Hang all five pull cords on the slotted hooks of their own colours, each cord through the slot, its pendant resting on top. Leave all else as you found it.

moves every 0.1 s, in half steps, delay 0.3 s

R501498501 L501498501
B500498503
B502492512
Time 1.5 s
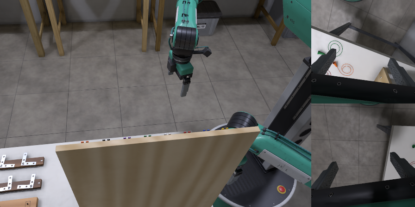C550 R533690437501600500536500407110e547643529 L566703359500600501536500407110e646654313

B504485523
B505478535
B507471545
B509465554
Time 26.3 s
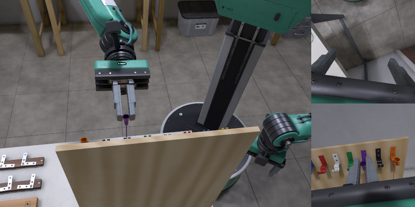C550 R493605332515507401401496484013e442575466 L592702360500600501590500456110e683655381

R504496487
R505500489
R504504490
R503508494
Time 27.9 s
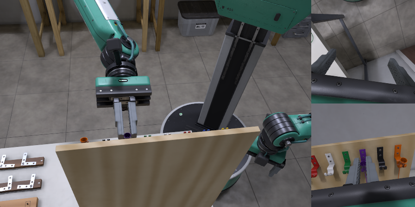C550 R494609325515507401401496485013e444579459 L592702360500600501590500456110e683655381

hold
hold
hold
hold
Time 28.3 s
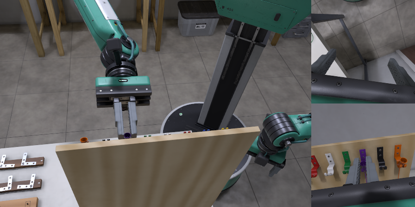C550 R494609325515507401401496485013e444579459 L592702360500600501590500456110e683655381

hold
hold
hold
hold
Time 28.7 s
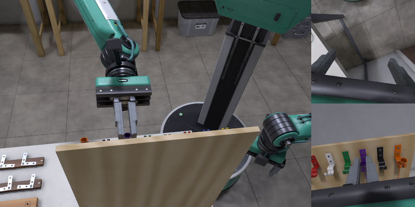C550 R494609325515507401401496485013e444579459 L592702360500600501590500456110e683655381

hold
hold
hold
hold
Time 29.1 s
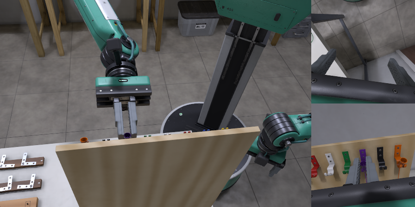C550 R494609325515507401401496485013e444579459 L592702360500600501590500456110e683655381

hold
R501498501500500500510
hold
hold
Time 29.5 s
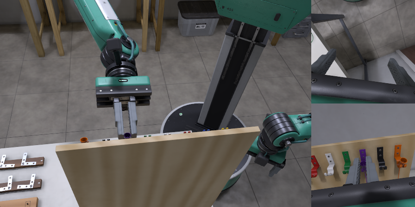C550 R494609325515507401401496485013e444579459 L592702360500600501590500456110e683655381

hold
hold
hold
R502496510
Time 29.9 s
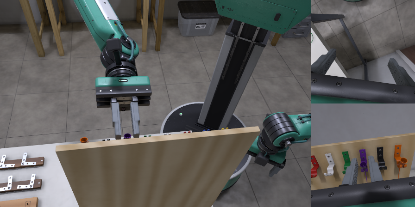C550 R494609325515508401401496485023e444579459 L592702360500600501590500456110e683655381

R499496521
R495496543
R493496565501500496500
R493500574508500486500
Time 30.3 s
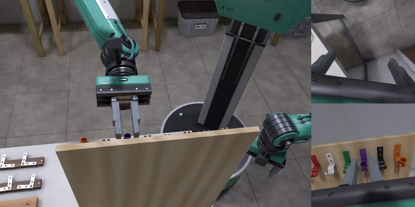C550 R494609326515508401401496485023e444579460 L592703360500600501590500456110e683655381

R495508569518502473504
R504528551529508455500
R516552535538514440517e501474501
R526576528544518431500e505482483
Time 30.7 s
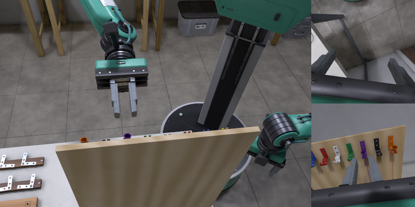C550 R492610340515511402401504485023e440578471 L592702361500600501590500456110e683655381

R532592530545524430500e505498477
R542602540547530431500e506510470
R548604546547536434500e506522467
R555604550545540435500e509530462
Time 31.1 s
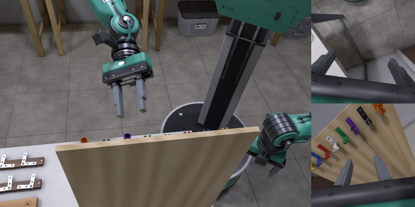C550 R495623348514533407414551505044e440573474 L592703360500600501590500456110e683654381

R558604552545544438500e509540462
R558604552544550442500e513556460
R558606555545554447500e516566460
R558604555544558451500e520568459
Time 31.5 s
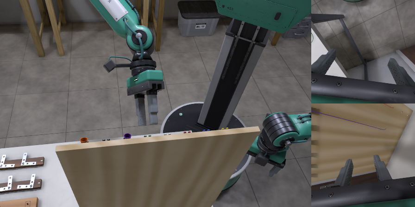C550 R506647358512558419456576548044e441578468 L592702360500600501590500456110e683654381

R558604555541560454500e526572458
R558606555541566457500
R556604554542568462500
R554604551540572469500
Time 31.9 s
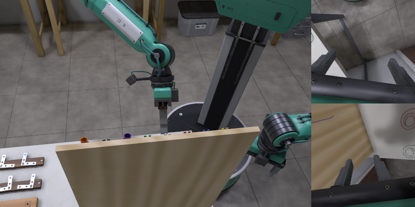C550 R519671370509579439514560579044e445592460 L592702360500600501590500456110e683654381

R546602547539574474500e546584469
R540598539538576478500
R533592532536574482500
R525572523531564488500
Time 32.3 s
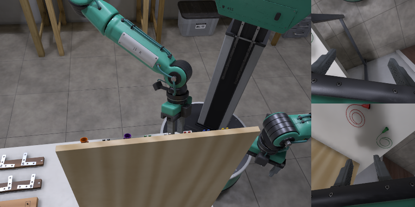C550 R529692380506591459562528573044e453612452 L592702360500600501590500456110e683654381

R515552517524552495500
R507530510516534498500
R504514504507516498500
R501504501503506500500e504498493
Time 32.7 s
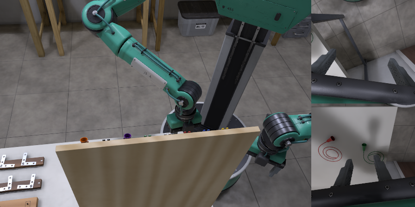C550 R537713388503599486596501528044e463629448 L592702360500600501590500456110e683655381

hold
hold
R500498503
hold
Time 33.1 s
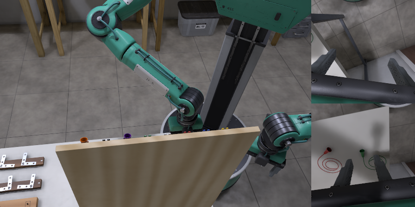C550 R538716388502600492599500516044e466632447 L592702360500600501590500456110e683654381

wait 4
R500504503500500500496
R497512503500500500487
R497528503
R499542504500502500500
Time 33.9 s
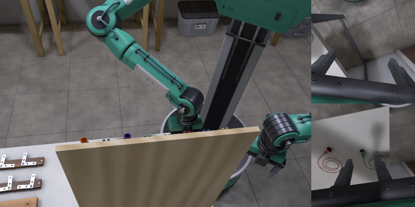C550 R538716388501600492599500516043e466632447 L592703360500600501590500456110e683654381

R500548503
R500544500
R501532501
R499516501
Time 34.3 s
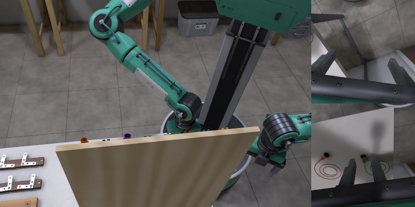C550 R537724389501600492599500515031e468635448 L592703360500600501590500456110e683654381

hold
hold
R501500501497500500479
hold
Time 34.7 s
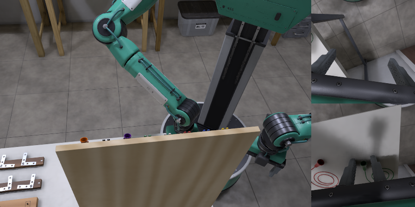C550 R537730389501600492599500515031e470638448 L592702360500600501590500456110e683654381

R500500503500500500500
R499500501500500500496
R499500501500500500500
R499500501500500500496
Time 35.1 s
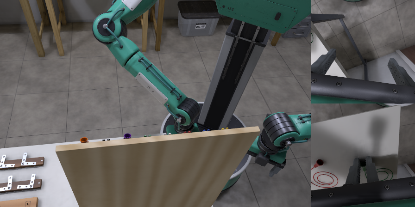C550 R538730389501600491599500515013e470638448 L593702360500600501590500456110e683654381

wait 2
R499496501
R499490501499498501500
R501474501496490502500e489482495
R501458501490478502500e477470498
R499436499480458503500e466458504
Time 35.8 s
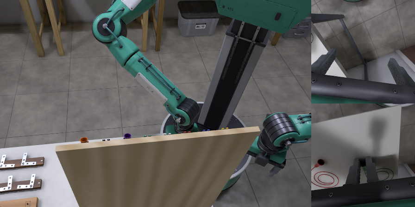C550 R537730389502600491599500515013e470638448 L593703360500600501590500456110e683654381

R494416497475442506500e456444511
R490402493469432512500e454434511
R486396486464428518500e452426512
R478390482461428524500e454418514
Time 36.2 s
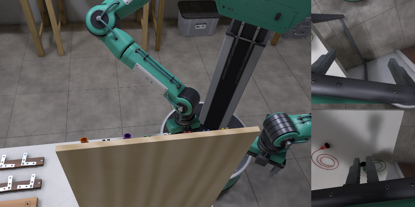C550 R537718388503598480592505539013e465632449 L592703360500600501590501456110e683655381

R473390477462430528500
R467390468463432533500
R461390463461434538500
R455390460460436542500e470414529
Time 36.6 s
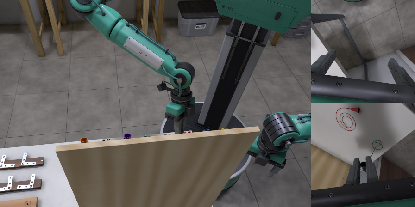C550 R533695384506589456556533576013e454616452 L592702360500600501590500456110e683654381

R449388454459440546500e470410535
R448390453459444549500e480418533
R448388450457448553500e480424539
R448390450457452556500e487436537
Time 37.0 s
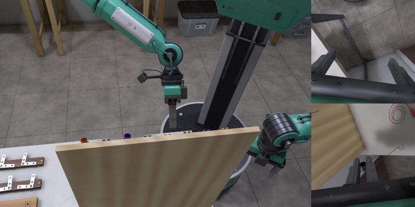C550 R523670375510575434500566575013e446596458 L592703360500600501590500456110e683654381

R451388447457456559500e491442533 L501498501
R458388443456462560500e496452521
R462388439455466565500e502456507
R472390437455470568500
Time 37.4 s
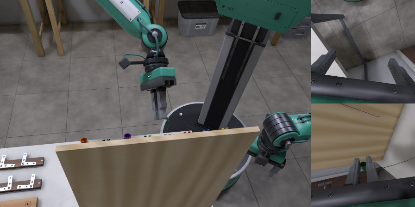C550 R511646364513555417446574540013e442579466 L592702360500600501590500456110e683654381

R482396438455474568500
R489408442456480566500
R490420449460486562500
R495444462469492547500
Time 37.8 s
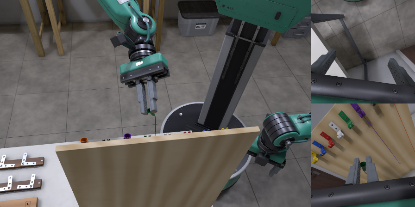C550 R504622350514530406410543500013e442568469 L592702360500600501590500456110e683654381

R501466476479496530500
R503482489488500516500e505496486
R501492496494500506500e504498490
hold
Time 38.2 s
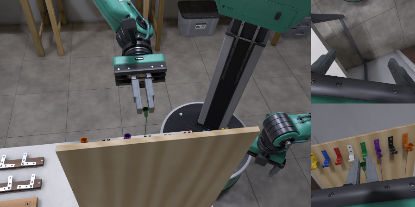C550 R502607339516510402401501484013e443567465 L592703360500600501590500456110e683654381

hold
hold
hold
hold
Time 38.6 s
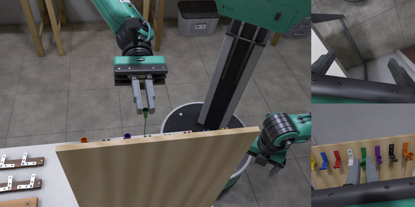C550 R502606337515507401401495484013e444566463 L592702360500600501590500456110e683654381

hold
R503498503
R506498503
hold
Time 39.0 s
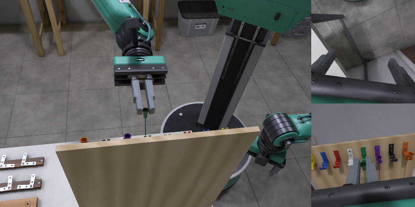C550 R502606337515507401401496484013e444566463 L592702360500600501590500456110e683654381

hold
hold
hold
hold
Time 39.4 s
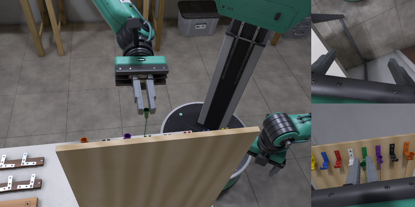C550 R502606338515507401401496484013e444566463 L592702360500600501590500456110e683654381

R501496493500500497500
R502494483500500494500
R502494477501502493500
R502494474501502490500
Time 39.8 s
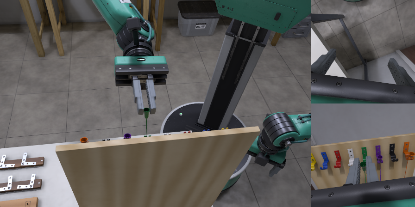C550 R502606338515507401401496484013e444566463 L592702360500600501590500456110e683654381

R504494479501500490500
R504494484501500493500
R504496487
R503498489
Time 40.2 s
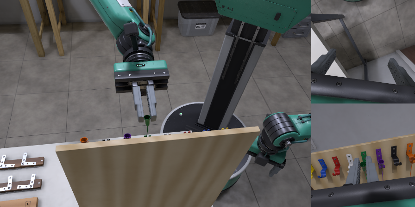C550 R503605332515507401401503485013e445567459 L592703360500600501590500456110e683654381

R504500490
R504502490
R501506493
R500510497
